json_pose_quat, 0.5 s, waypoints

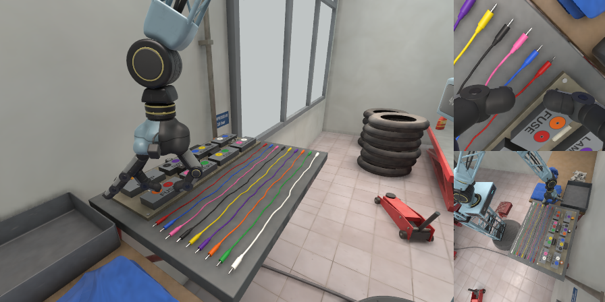R 732 191 102, 7 4 -100, 89 45 8, 27, tips 0 -26 158, 30 121 160, 0 24 160, -30 122 159. Base. Camera 416 526 378, 39 -84 -39, -91 -40 -5
{"arm": {"position": [0.732, 0.191, 0.102], "rotation": [0.021, 0.524, 0.851, 0.035], "gripper": 0.027, "thumb": [0.000, -0.026, 0.158], "index": [0.030, 0.121, 0.160], "middle": [0.000, 0.024, 0.160], "ring": [-0.030, 0.122, 0.159]}, "base": [0.000, 0.000, 0.000]}

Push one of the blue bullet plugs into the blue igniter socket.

{"arm": {"position": [0.734, 0.199, 0.041], "rotation": [0.024, 0.524, 0.850, 0.040], "index": [0.030, 0.125, 0.156], "ring": [-0.030, 0.125, 0.156]}}
